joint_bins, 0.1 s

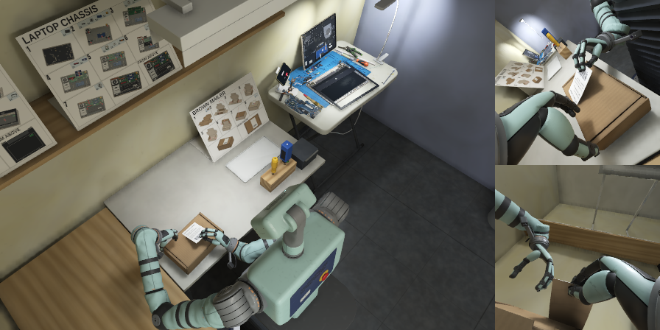R joints 19 12 -62 89 53 58 -55, 421 82 116, 79 58 -20, 34 -14 93, 0, tips 13 38 103, 18 44 105, 4 46 104. L joints 39 38 -16 95 109 -113 -11, 488 204 125, -1 10 -99, -13 99 10, 58, tips 13 -4 104, 17 -75 105, 4 -75 105. Torso joints 249. Base. Camera -202 456 1597, 41 -42 -81, -71 -71 1

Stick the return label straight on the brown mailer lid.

128 128 128 127 128 128 129 0 128 128 128 128 128 128 128 128 128 128 128 128 128 128 128 128 186 128 128 128 128 128 128 128 128 128 128 128 128 128
